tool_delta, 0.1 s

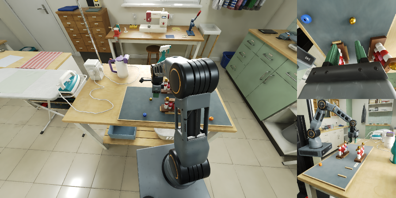R 52 548 503, 1 100 0, 7 0 100, 44. Base. Camera 672, 0 77 63, 100 0 0

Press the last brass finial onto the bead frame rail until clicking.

R524517542499501500500 B500500500
